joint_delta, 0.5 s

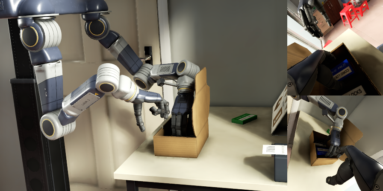R joints 7 8 10 113 48 -96 -56, 421 -142 147, 14 22 -97, 55 79 26, 76, tips 15 1 124, 24 93 125, 6 92 125, -10 40 67, -22 39 60. L joints 21 41 -60 75 65 -75 -55, 472 -3 64, 0 0 -100, -1 100 0, 77, tips 15 -1 124, 21 -92 125, 4 -92 125, -13 -93 121, -27 -92 108. Torso joints 588. Base. Camera 817 -1288 498, -34 92 -21, 94 33 -7

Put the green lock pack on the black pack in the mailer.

R500499500501500500500501t500500500i500500500m500500500r500500500l500500500 L600521517639510402593499t500500500i500500500m500500500r500500500l499497499
